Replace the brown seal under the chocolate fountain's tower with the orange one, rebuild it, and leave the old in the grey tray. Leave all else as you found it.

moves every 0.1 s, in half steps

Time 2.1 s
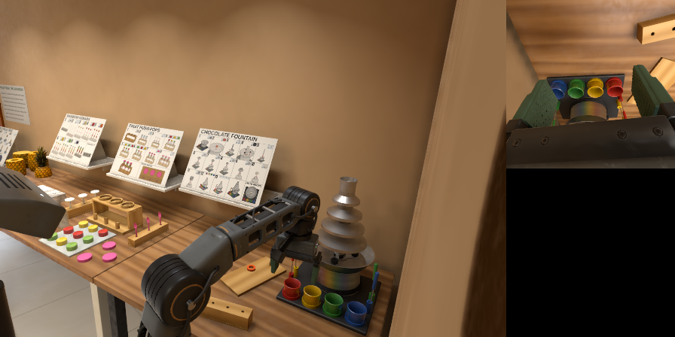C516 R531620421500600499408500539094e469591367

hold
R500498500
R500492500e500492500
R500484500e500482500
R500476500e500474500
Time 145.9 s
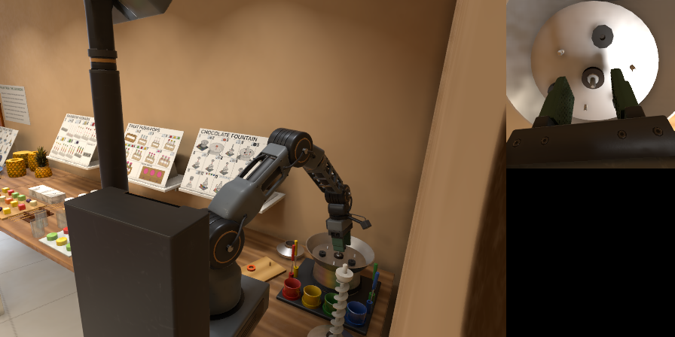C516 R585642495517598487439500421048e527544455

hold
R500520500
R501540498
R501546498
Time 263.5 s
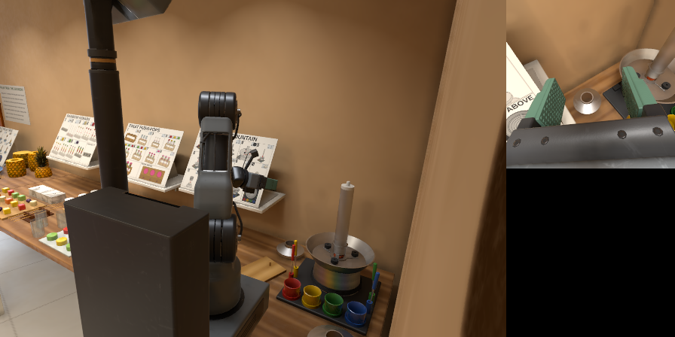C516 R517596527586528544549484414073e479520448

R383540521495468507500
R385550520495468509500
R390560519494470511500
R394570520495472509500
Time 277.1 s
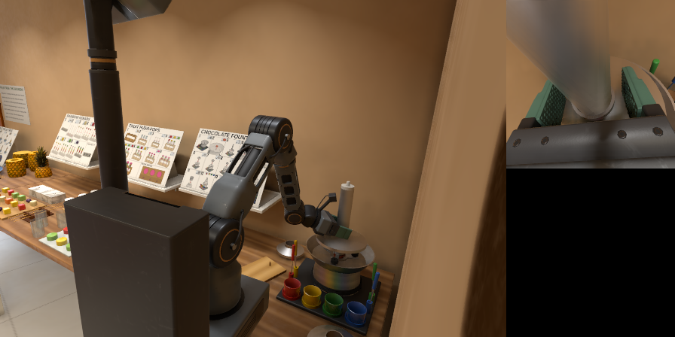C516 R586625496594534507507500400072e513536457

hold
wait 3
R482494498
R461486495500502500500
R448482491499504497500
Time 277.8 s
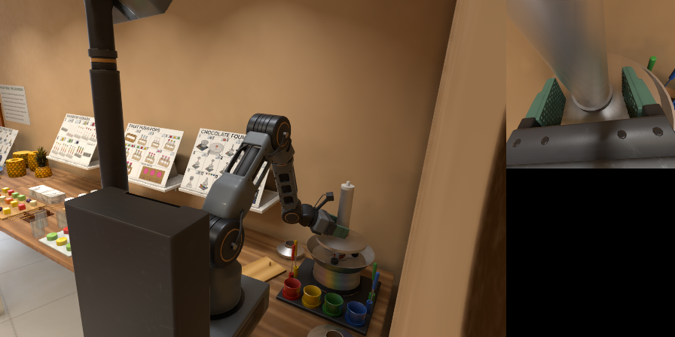C516 R582623496594534506507500400072e511534457

R447486482498508493500
R459498460496516486500
R475508436495526479500
R487510409492536474500
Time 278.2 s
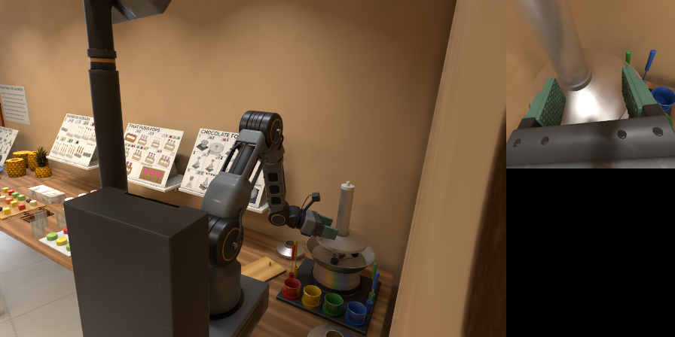C516 R573622487597525495495497400072e507533459

R492510387493542472500
R492510377495544477500
R491520378498542487500
R490544395504540499500
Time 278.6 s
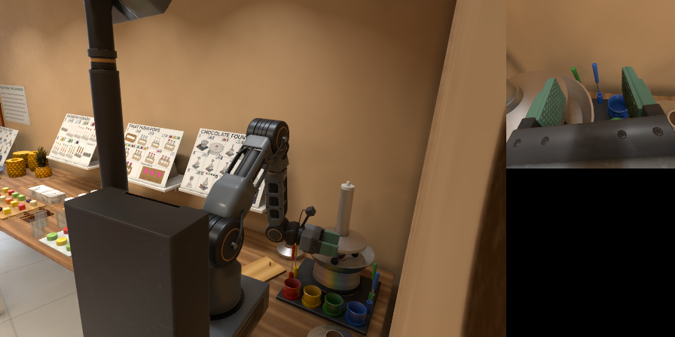C516 R571625463593509465466497406072e513539461

R488570411510538508500
R481582413513540513500
R473582408514542515500
R466576402516544516500
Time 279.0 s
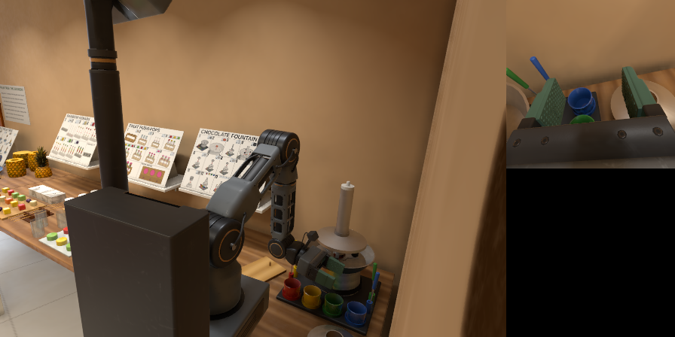C516 R568641444579520442440500420072e521547463

R466570402514544513500
R472568410513542513500
R479564425511536512500
R492554451506522506500
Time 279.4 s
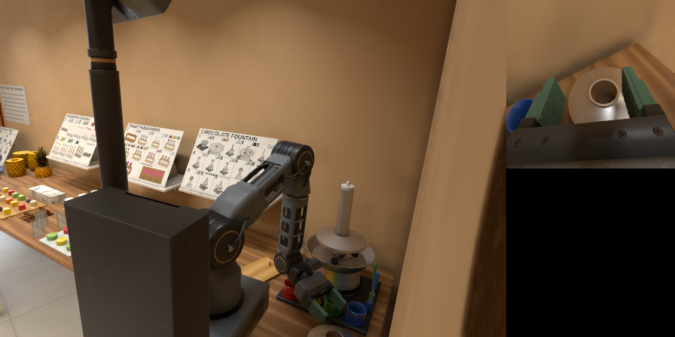C516 R562655425556533424419500441072e531554460

R503542473503508503500
R506524489
hold
R500500500500500500500
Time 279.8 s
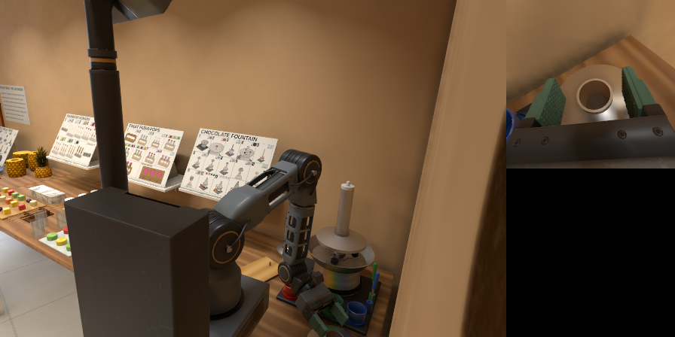C516 R562661421552534422417500444072e535559459

hold
R500502500
R504512495
R508524490
R510528489
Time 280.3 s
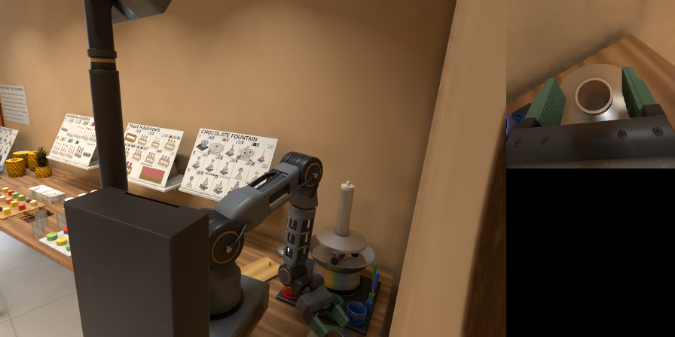C516 R563663420552534422417500444072e537562458

R508526488
R505514493
R501504498
hold
R500500500500500500471
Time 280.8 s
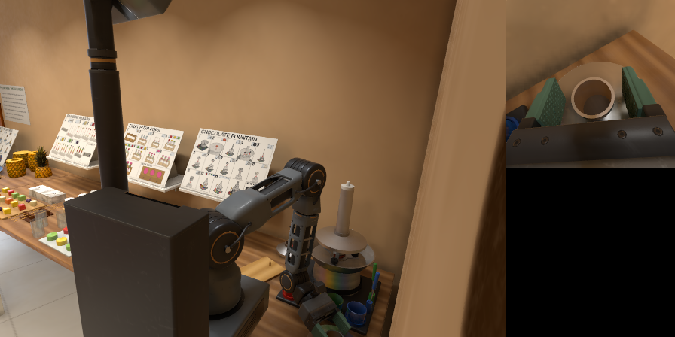C516 R564667418552534422417500444072e539565458

hold
hold
hold
hold
hold
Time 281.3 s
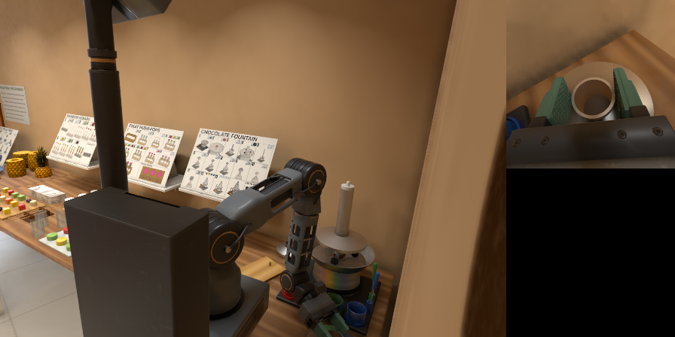C516 R564667418552534422417500444051e539565458

hold
hold
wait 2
R500478500
R501452503
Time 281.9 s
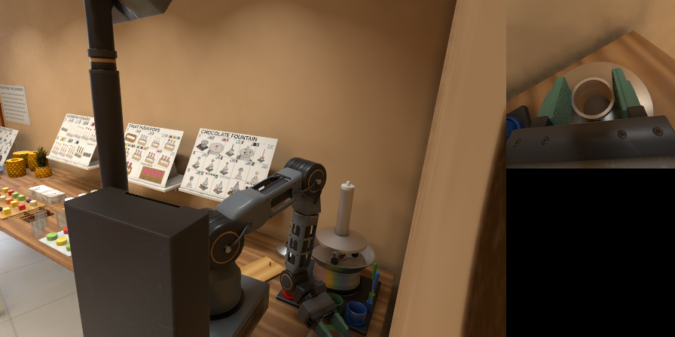C516 R564665418552534422417500444051e538564457

R502426518500492500500
R505408535500482500500
R515398554501476498500
R526398566499474497500
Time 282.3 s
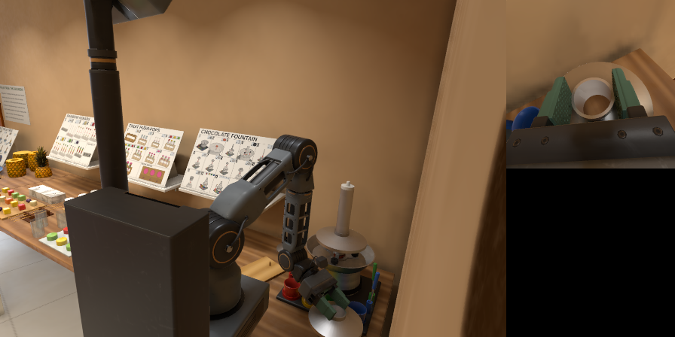C516 R566647425561535429424500435051e529546455

R538404573498474499500
R549404572498476499500
R557404568501478498500
R559402563501478498500
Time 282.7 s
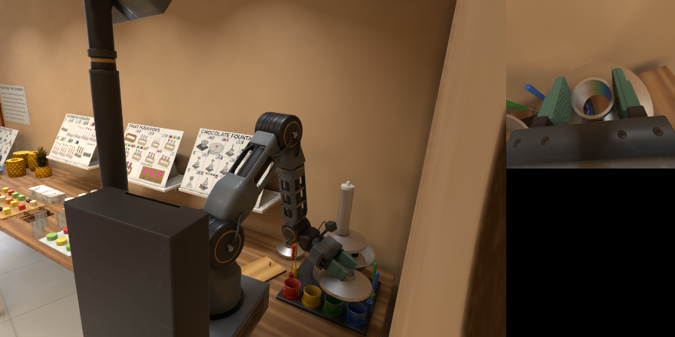C516 R575626441573534440436500423051e517531448

R554398557500480500500
R550392551498482499500
R541388546499482497500
R535384546501480498500
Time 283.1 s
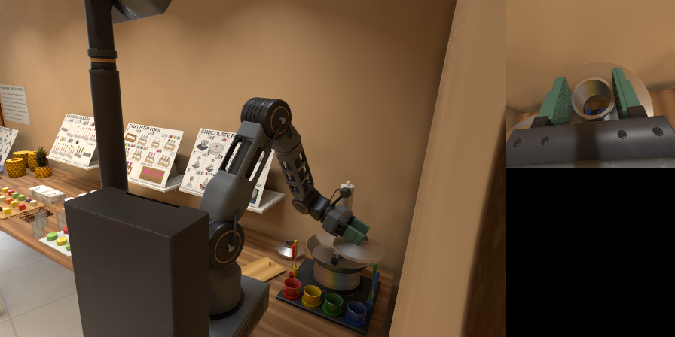C516 R586604452580534451448500415051e508522439

R525380545500480500500
R516382546500478500500
R510384552501472498500
R504388563501468496500
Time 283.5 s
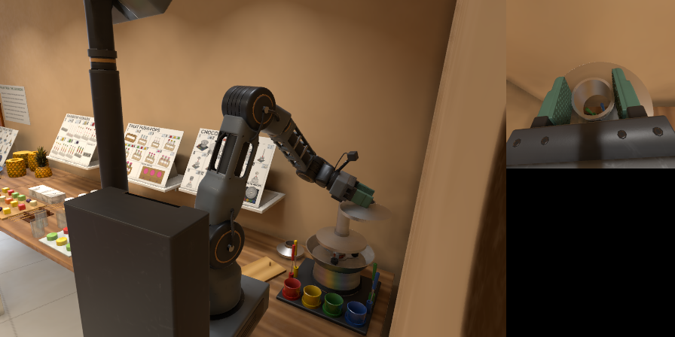C516 R590579462588534466463500407051e497515429

R495404583501464496500
R490426602501460496500
R487452612500460500500
R485472609499464502500
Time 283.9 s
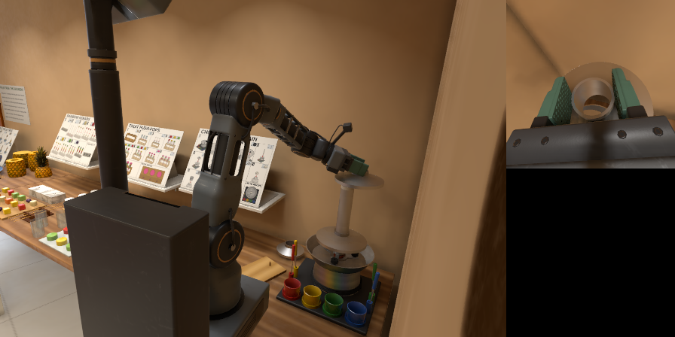C516 R588563482594533491490501401051e492514426

R489490587499470502500
R492504561497478501500
R495520532499488502500
R498532512
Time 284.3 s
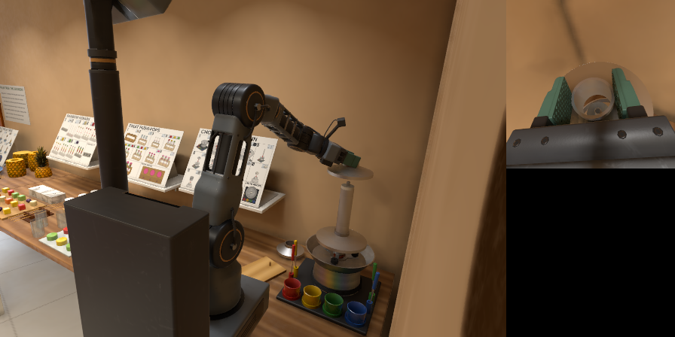C516 R586563496594534506506500400051e493515429

R499526502500498500500
hold
hold
hold
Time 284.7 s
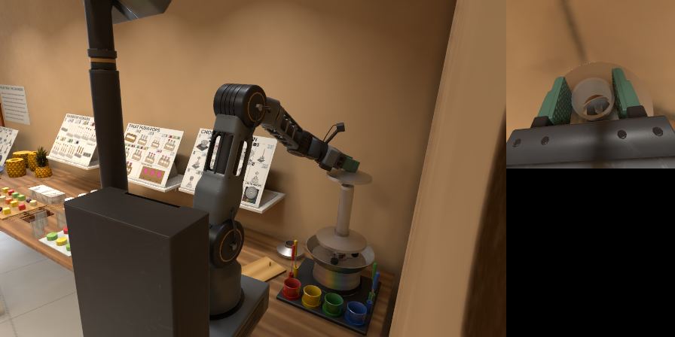C516 R586566496594534507507500400051e494515430

R503506499
R503514499
R501518498
R501514498
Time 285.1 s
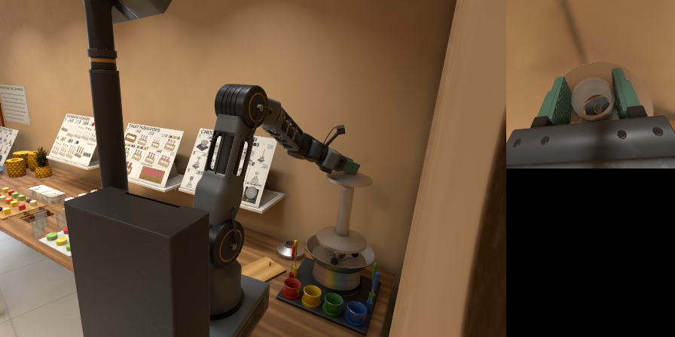C516 R586568496594534507507500400051e494515431

R501508498
hold
hold
hold
R498502499
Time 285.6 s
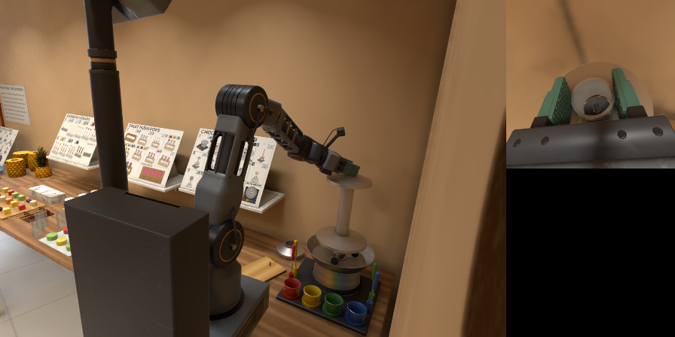C516 R586569496594534507507500400051e494515431

R498506499
R497510501
R500510500
R500510500
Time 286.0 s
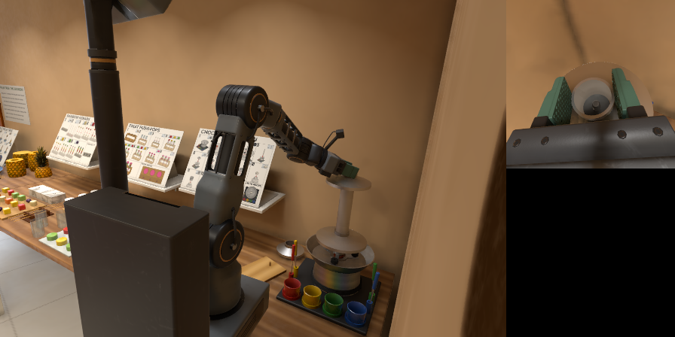C516 R586571496594534507507500400051e495516432

R500510500
R500510500
R500508500
R500506500
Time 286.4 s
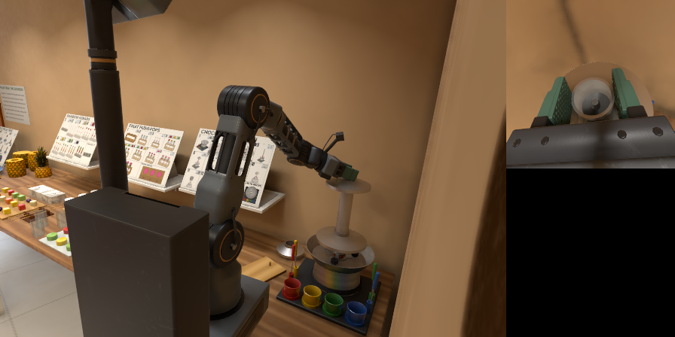C516 R586573496594534507507500400051e495516433

hold
hold
hold
R501520498
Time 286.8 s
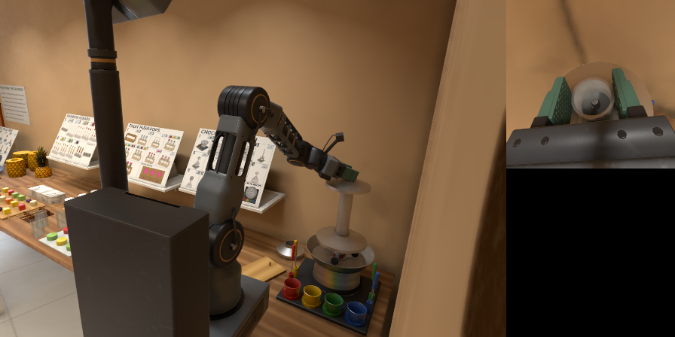C516 R586574496594534507507500400051e496516433

R501544498
R500566500
R500576500
R500584500
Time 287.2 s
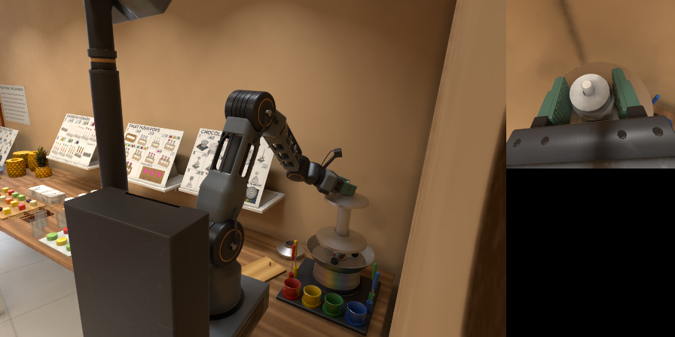C516 R586589496594534507507500400051e499519438

R500586500
R500586500
R500582500
R500568500
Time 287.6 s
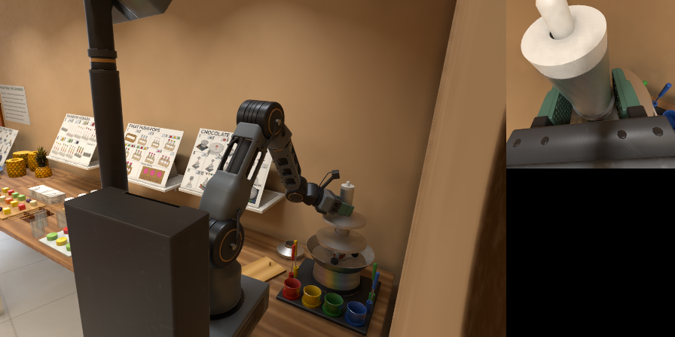C516 R586606496594534507507500400051e506525447

R498550499
R498524499
hold
R500500500
hold
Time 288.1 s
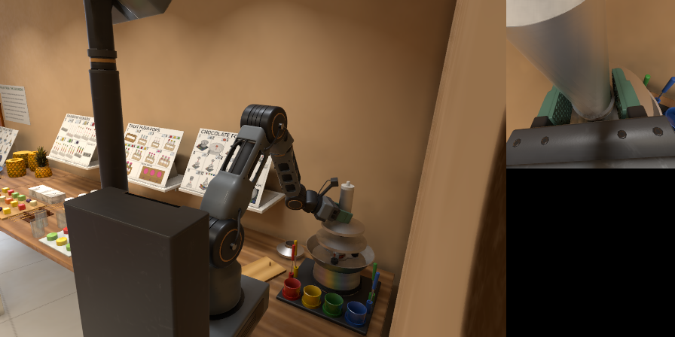C516 R586611496594534507507500400051e508528450

hold
R500502500
R500506500
R500508500
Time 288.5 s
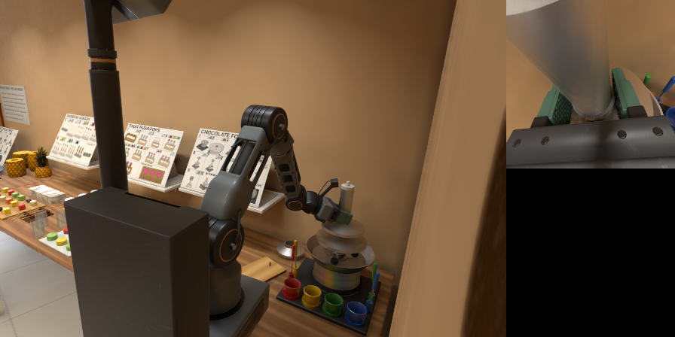C516 R586612496594534507507500400051e509528451

R500508500
R500500500
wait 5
R500500500500500500521
hold
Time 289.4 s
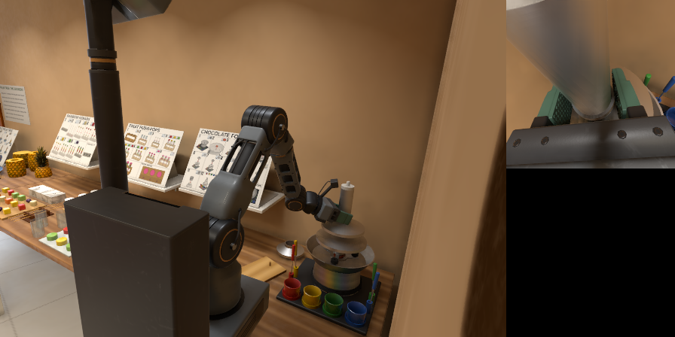C516 R586612496594534507507500400051e509528451

hold
hold
hold
hold
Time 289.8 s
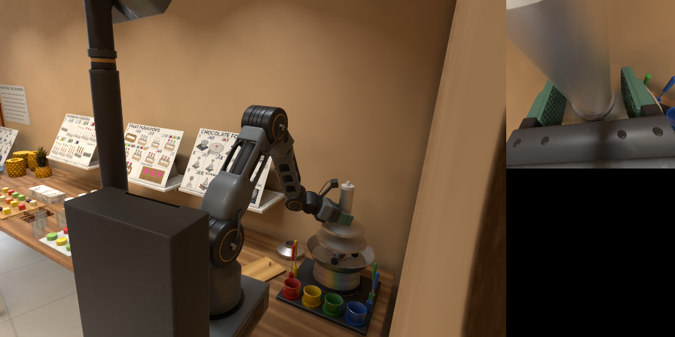C516 R586612496594534507507500400072e509528451

hold
hold
R480492497
R458486498
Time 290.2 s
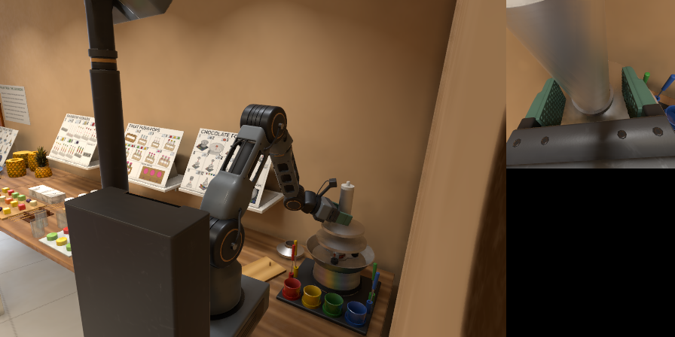C516 R583611496594534507507500400072e508528451

R440482502500496500500
R435486511500490500500
R429498533499478502500
R425514557499468502500
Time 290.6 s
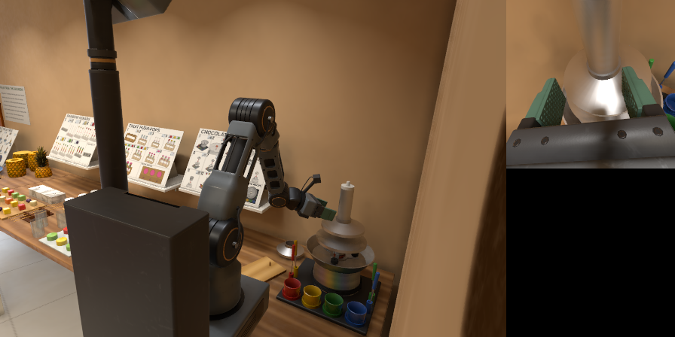C516 R571609499593534515516500401072e501524448

R421534574497462503500
R423552581497462503500
R438570582497466503500
R450584582499470504500
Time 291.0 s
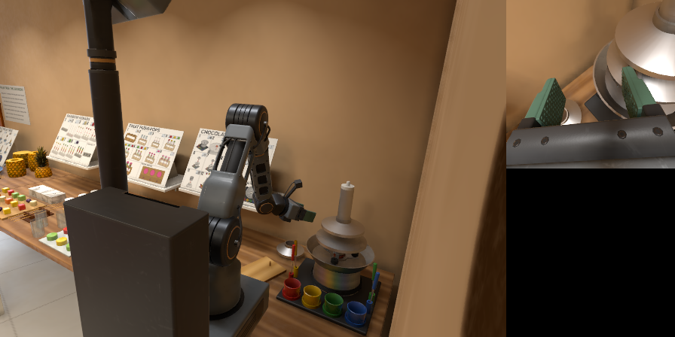C516 R554622517584537539543498410072e498528457

R459594581499474502500
R464596579502476501500
R469598576503478499500
R473598573503482499500
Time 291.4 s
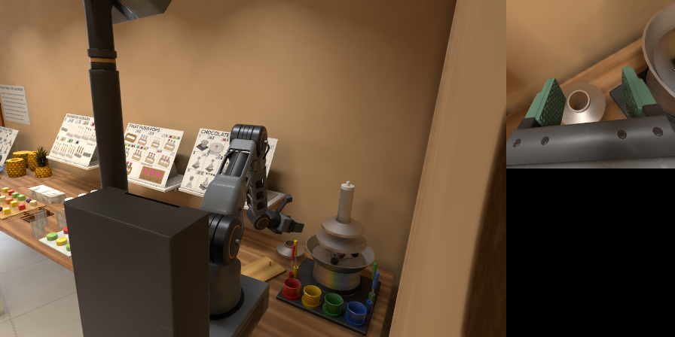C516 R547642534577536553557499418072e499544473

R479596567503484499500
R489588556505486498500
R504572537
R512550521
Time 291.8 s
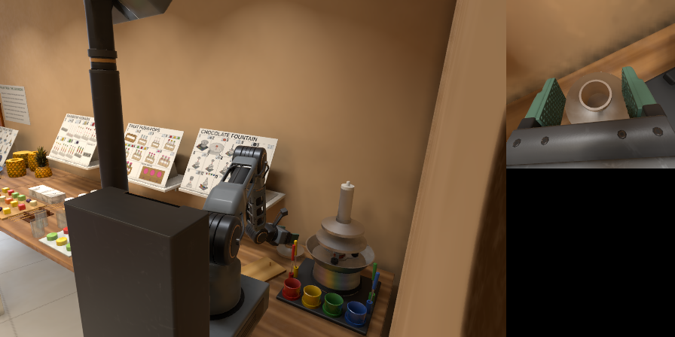C516 R545659544573534559563500422072e500562483

R509526510500498500500
hold
hold
hold
R505514504
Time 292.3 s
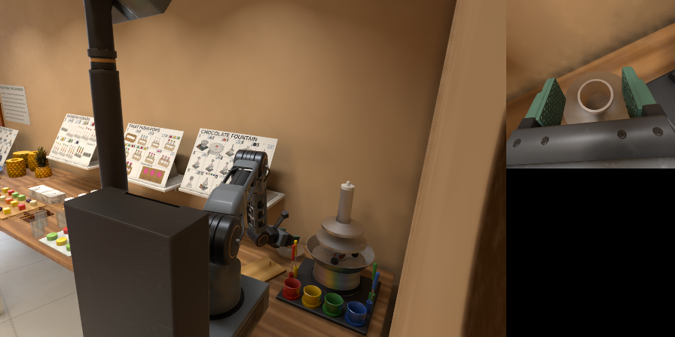C516 R546661545573534560564500423072e501566483

R510528508
R513532511
R511526510
R507516505
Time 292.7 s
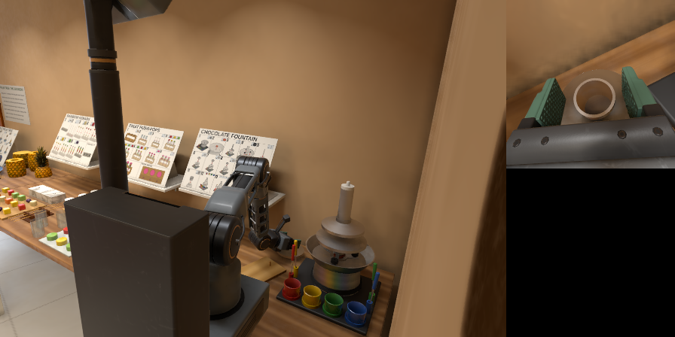C516 R548666547573534560563500423072e502572485

hold
hold
R500500500500500500471
hold
hold
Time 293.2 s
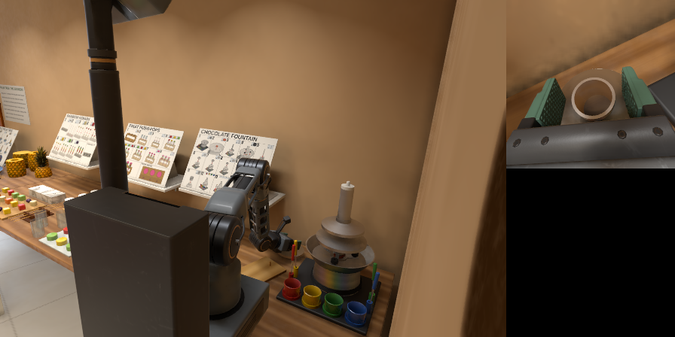C516 R549667547573534560563500423072e503573485

hold
hold
hold
R500500500
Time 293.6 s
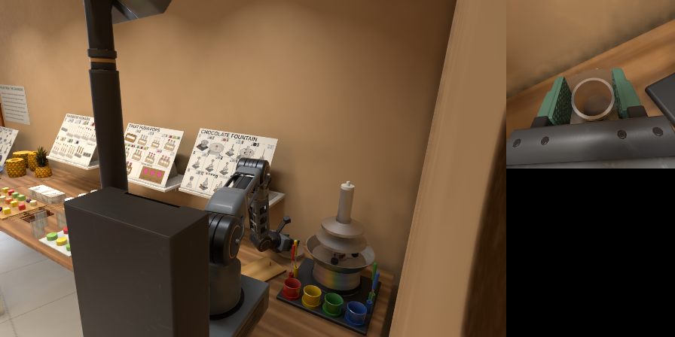C516 R549667547573534560563500423051e503573485

hold
hold
R500500500500500500490
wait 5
R500480500
R500456500
R508426494
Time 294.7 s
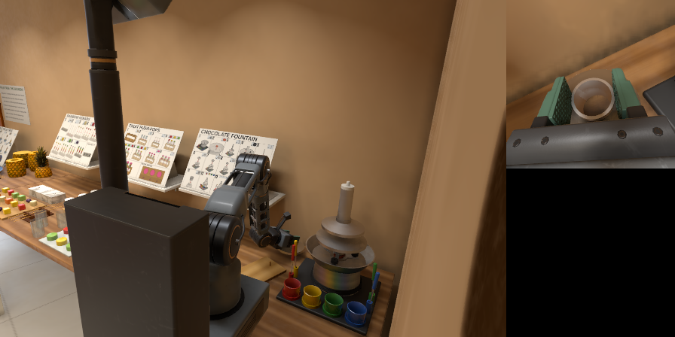C516 R548661547573534560564500423051e502569484

R519406488
R532394481500502500500
R539390478500506500500
R544388477500510500500
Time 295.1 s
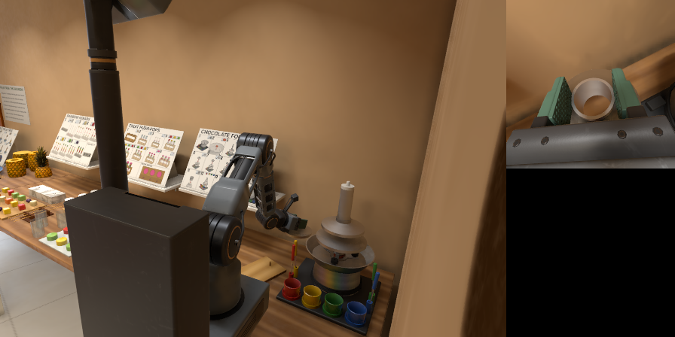C516 R555639543574535558562500421051e504551476

R548388477500512500500
R548388477500512500500
R550390477500512500500
R553392476500512500500
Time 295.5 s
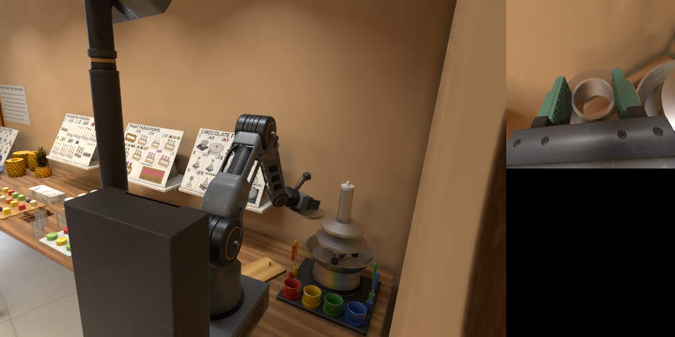C516 R566615538579535551554500416051e503536463

R559396472503510499500
R561402464503508499500
R561406458500508500500
R553400457500510500500
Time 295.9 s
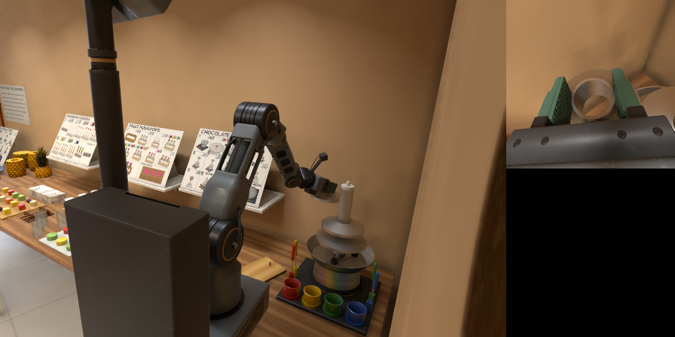C516 R579594530582534546549500413051e503526451

R541392461501510498500
R521388465501514496500
R505392461503520497500
R498406440501528498500
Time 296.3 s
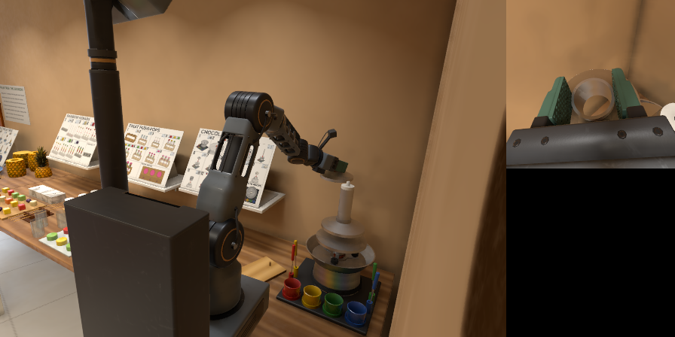C516 R583571521587532536538501408051e499519440

R500426415498536499500
R507450401497538501500
R513470403499534504500
R514486422499528502500
